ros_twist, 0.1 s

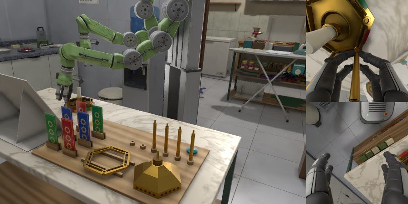R 450 -285 1001, 0 0 -100, 0 100 0, 126, tips 18 -74 147, 18 74 147, -18 74 147, -18 -74 147. L 637 61 884, 19 -13 -97, 46 89 -3, 4, tips 18 9 145, 18 -10 145, -18 -5 145, -18 4 145. Base. Camera 716 1288 1315, -41 -84 -35, -90 43 3

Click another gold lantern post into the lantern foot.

right_twist: {linear: {x: 0.000, y: 0.000, z: 0.000}, angular: {x: 0.00, y: 0.00, z: 0.00}}
right_gripper: {position: 0.126}
right_thumb: {thumb_x: 0.000, thumb_y: 0.000, thumb_z: 0.000}
right_index: {index_x: 0.000, index_y: 0.000, index_z: 0.000}
right_middle: {middle_x: 0.000, middle_y: 0.000, middle_z: 0.000}
right_ring: {ring_x: 0.000, ring_y: 0.000, ring_z: 0.000}
left_twist: {linear: {x: -0.001, y: -0.001, z: -0.025}, angular: {x: 0.00, y: 0.00, z: 0.00}}
left_gripper: {position: 0.000}
left_thumb: {thumb_x: 0.000, thumb_y: 0.000, thumb_z: 0.000}
left_index: {index_x: 0.000, index_y: 0.000, index_z: 0.000}
left_middle: {middle_x: 0.000, middle_y: 0.000, middle_z: 0.000}
left_ring: {ring_x: 0.000, ring_y: 0.000, ring_z: 0.000}
cmd_vel: {linear: {x: 0.000, y: 0.000}, angular: {z: 0.00}}
